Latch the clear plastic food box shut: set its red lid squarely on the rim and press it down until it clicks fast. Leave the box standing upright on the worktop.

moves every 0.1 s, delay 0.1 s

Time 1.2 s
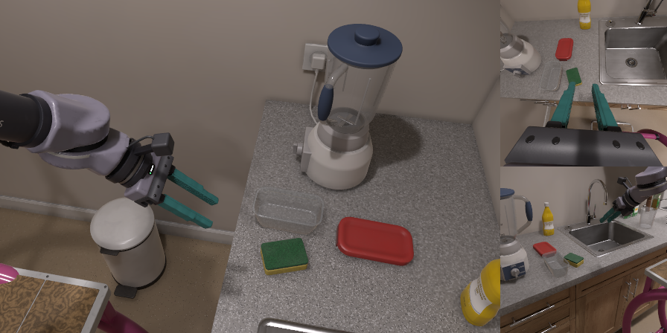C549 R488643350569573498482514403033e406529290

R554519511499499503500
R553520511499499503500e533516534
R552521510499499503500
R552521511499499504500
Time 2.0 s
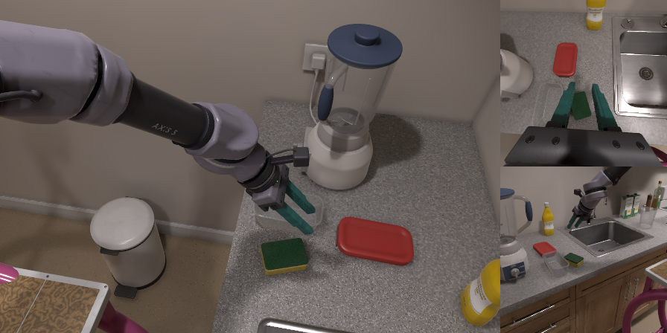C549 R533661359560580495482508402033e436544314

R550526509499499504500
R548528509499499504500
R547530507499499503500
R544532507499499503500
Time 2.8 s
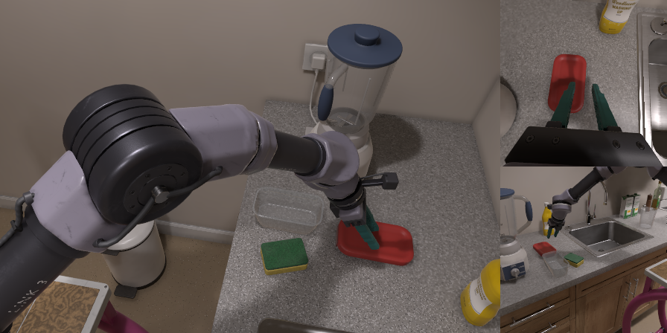C549 R568686365551586492483501401033e471574321

R506515500
R501506500
hold
R499499499500500500500
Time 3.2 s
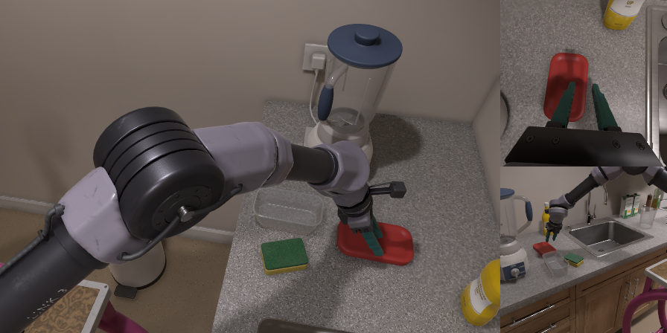C549 R571692365548587492484500401033e477582321

hold
hold
R500502499
R503508497
R504513496
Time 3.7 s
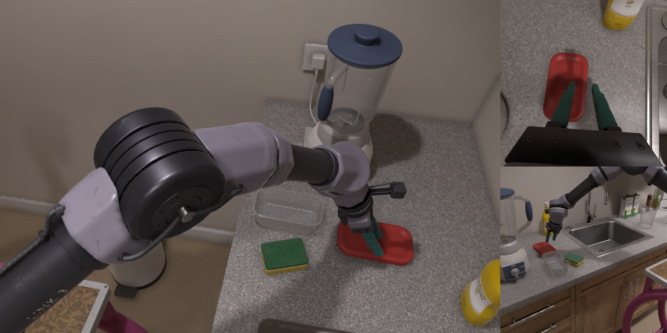C549 R571692365548587492484500401033e477582321

R503514497
R501511499
R499510500
R499507500
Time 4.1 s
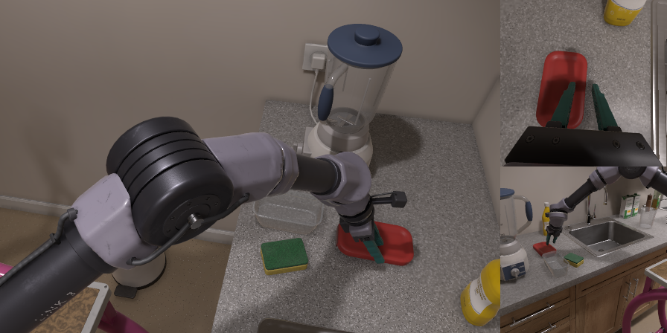C549 R573698364548587492483500401033e479586322

R499505500
R499502500
hold
hold
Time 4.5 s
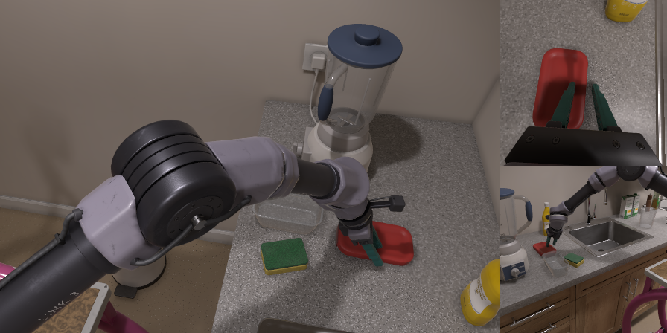C549 R573701364548587492483500401033e479588322

R499500500500500500468
hold
hold
hold
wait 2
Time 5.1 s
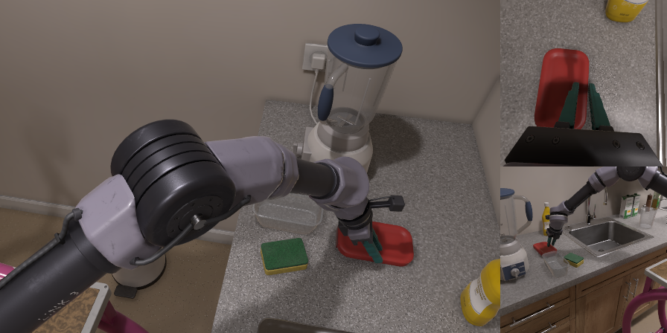C549 R573701364549587492484500401019e479587323

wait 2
R497483500
R494466501499500500500
R486450503498500499500
R475450505497501498500
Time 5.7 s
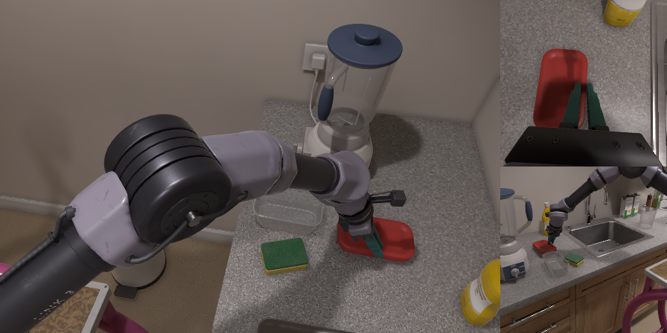C549 R573697364549587492484500401011e478584321

R463455510497501498500
R454465513497502498500
R448477515497502498500
R444486517497501498500
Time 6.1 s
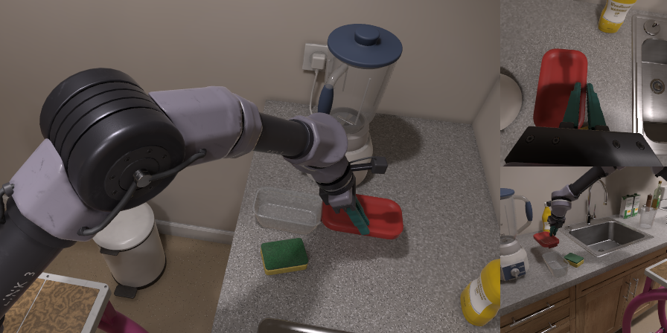C549 R559678368551585488482497402011e465569323

R445495519497501498500
R446500519497502498500
R452504518497502498500
R460505516497501498500
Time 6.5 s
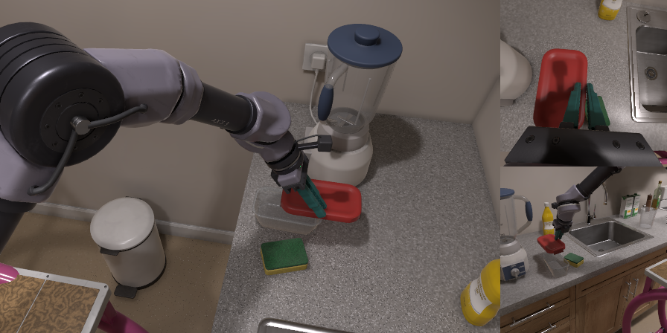C549 R537675375553583484480494402011e451562329

R468505513496501498500
R476504510497501498500
R487502505498501499500
R495500501
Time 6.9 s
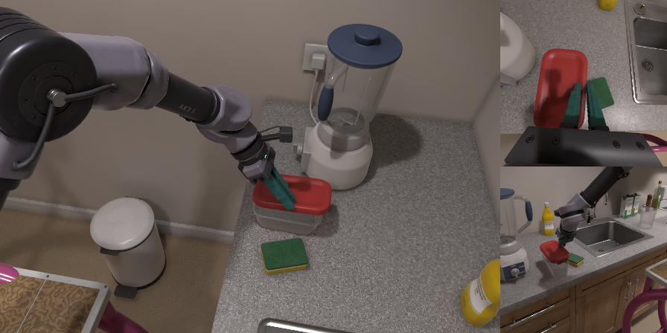C549 R523677381556581479479490403011e443562336

hold
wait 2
R499498500
hold
R498497499
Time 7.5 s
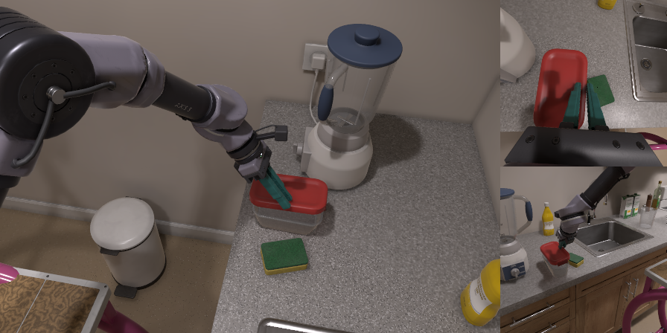C549 R522677381556580479478489403011e443562337

hold
hold
hold
R500505500
R500511500
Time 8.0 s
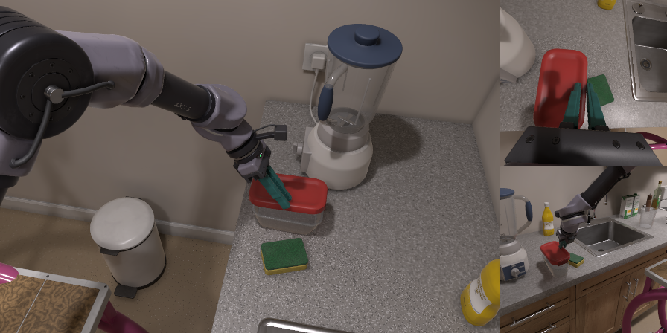C549 R522677381556580479478489403011e442562336

R500514500
R499512500
R499509500
R499507500
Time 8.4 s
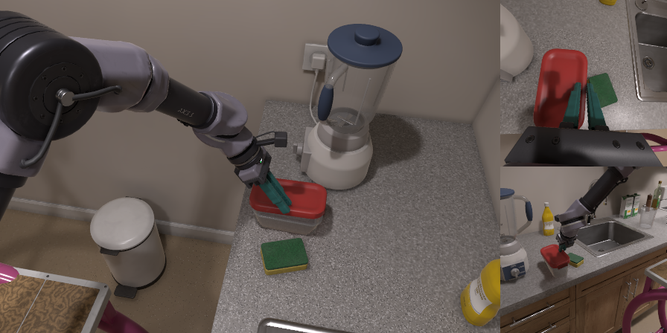C549 R522681381555580479478489403011e444564339

R499505500501500500500
R499503499
R501501498
R504500498
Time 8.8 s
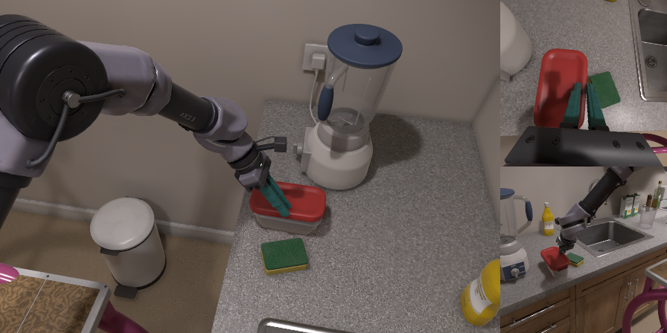C549 R522685381555581479478490403011e444566340

R503499496
R500499494
R498501494502500500500
R499504496505500501500
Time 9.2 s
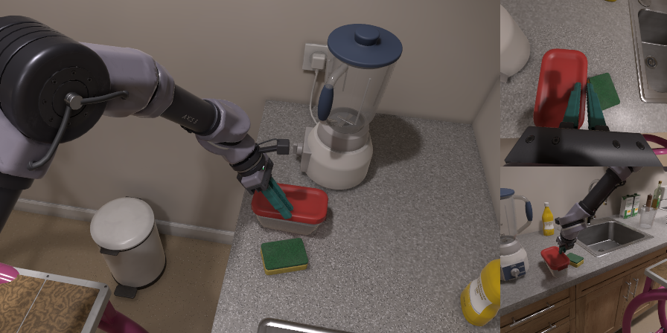C549 R523685380555581479478490403011e445566339

R499507497508500502500
R500509498508500502500
R499505499506500501500
R499501499
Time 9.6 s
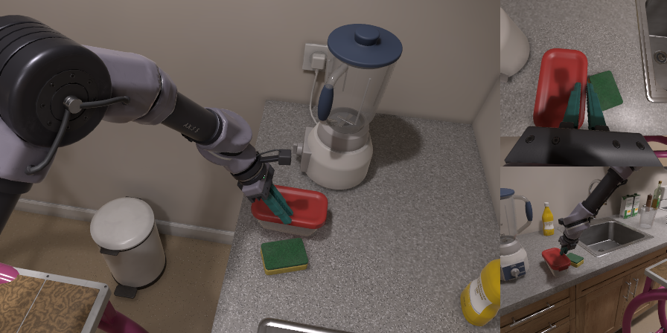C549 R523688379554583487478498402011e447564336

hold
hold
R499500500498500501500
R499502500496500501500
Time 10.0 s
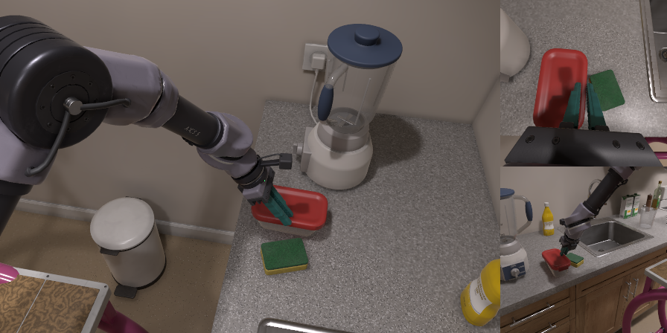C549 R523689379553584489478501402011e447564336

R499503500495500501500
R499505500495500501500
R499506499
R499507499498500501500
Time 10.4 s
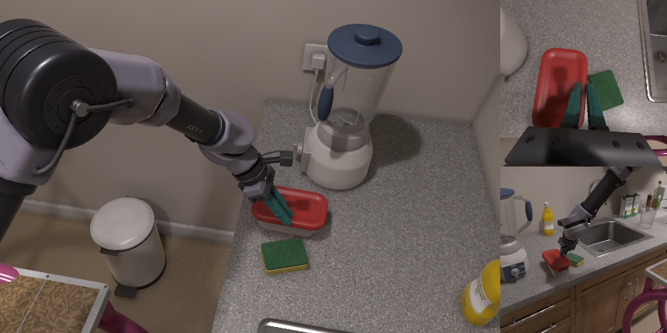C549 R523689379552584484478495403011e448566337

R499507499
hold
R499503499500499501500
R499499499501499500500
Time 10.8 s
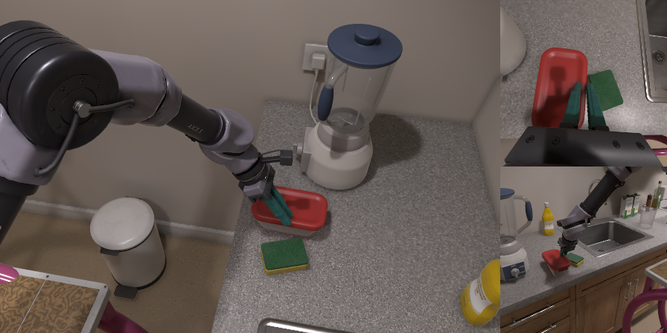C549 R523689379552583483478494403011e448566338

R499496499502500500500
R499493499
R499491500
R499491500501500500500
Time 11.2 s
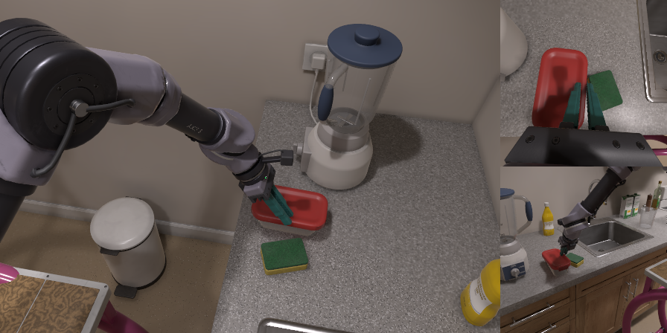C549 R523689379552584485478495402011e448565336

hold
hold
hold
R499501500500500499500
R499504500499500499500
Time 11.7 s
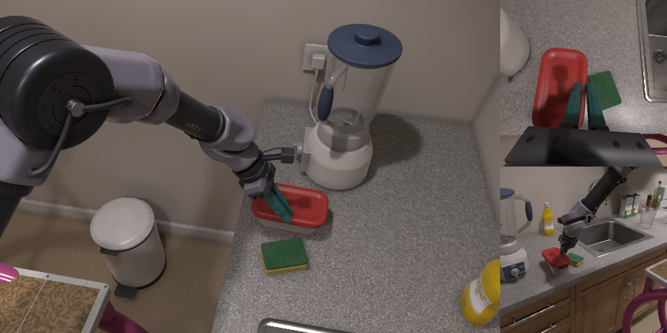C549 R523687379552584485478496402011e447564335

R499505500
R499503499500500500510
R499501499500500500507
hold
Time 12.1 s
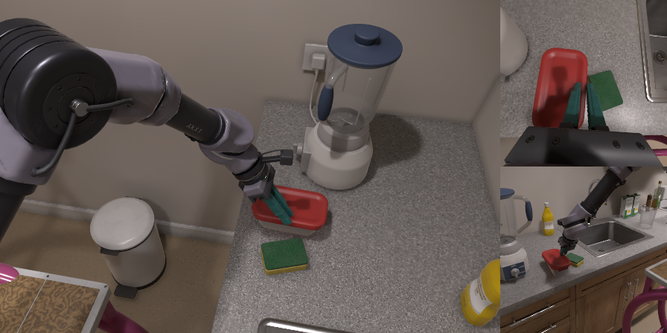C549 R524689379553584484478495402011e448565337

hold
hold
hold
R499497500
R497488499
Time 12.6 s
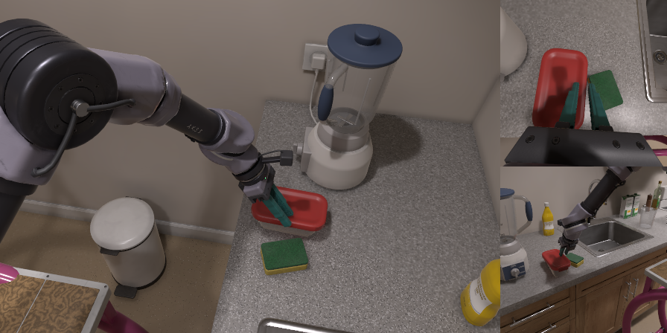C549 R523689379553584484478495402018e448565337

R495477499500500500540
R490464497500500500540
R485457496500500500540
R481456495500500500540
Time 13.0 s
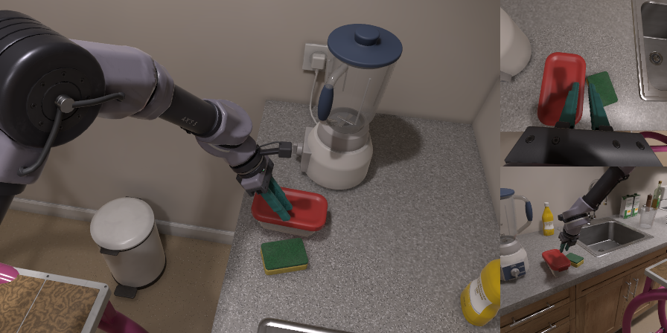C549 R522683379553584484478495402018e445560333

R480461495500500500523
R481468495
R483474496
R490485498
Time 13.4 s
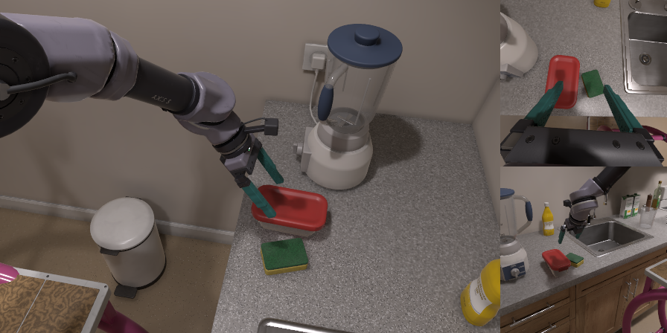C549 R514665377553584485479496402080e437550325

R496494499
hold
hold
hold
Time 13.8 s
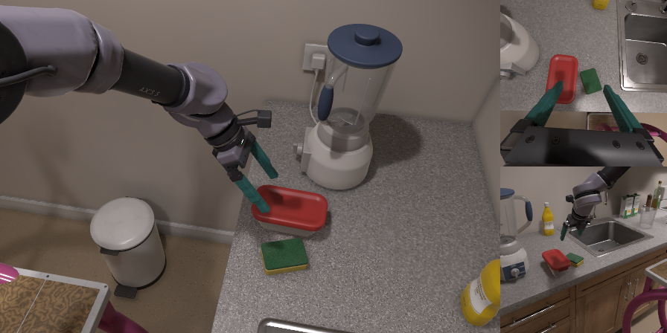C549 R512661376553584484479495402080e435548323

hold
hold
hold
hold
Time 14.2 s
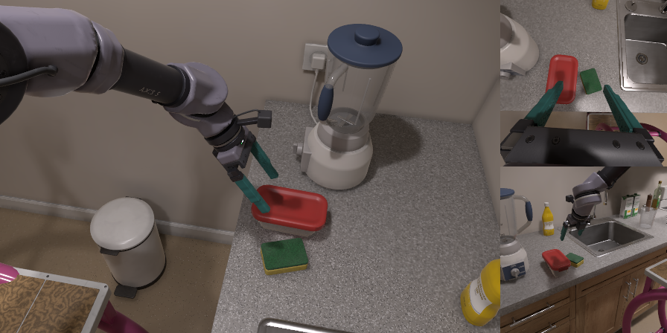C549 R512661376553584484478495402080e435548323

hold
hold
hold
hold
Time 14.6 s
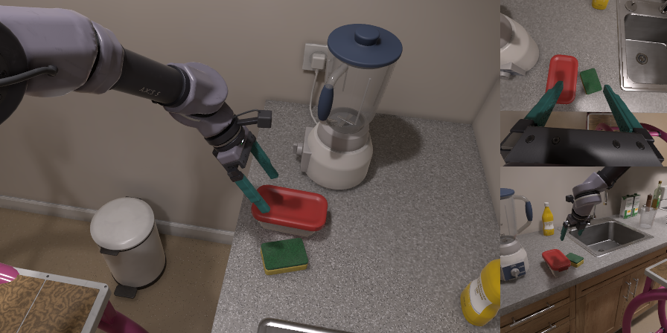C549 R512661376553584484478495402080e435548323

done
